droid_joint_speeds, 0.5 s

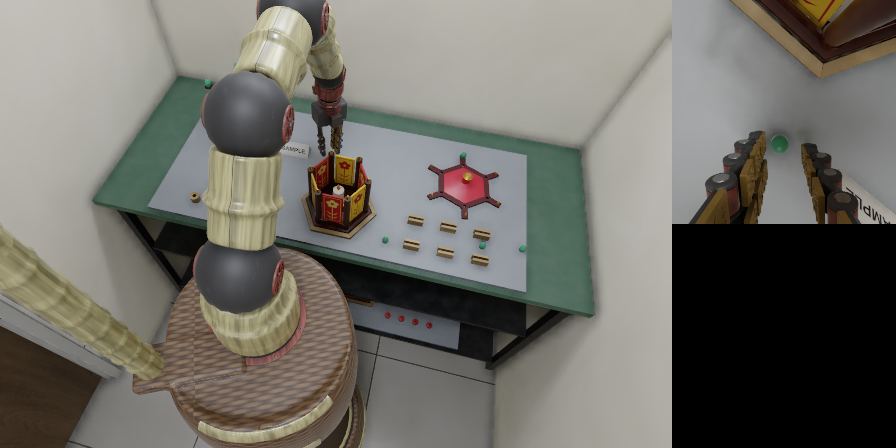R joints 22 37 41 67 0 36 140, 622 -243 70, -1 0 -100, -31 95 0, 30. Torso joints 344. Base. Camera -259 -82 1039, 52 -11 -84, -19 -98 2

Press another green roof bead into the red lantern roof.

[0.00, 0.05, -0.12, 0.10, 0.00, -0.03, 0.00, 0.77, 0.000, 0.000, 0.000, 0.000]
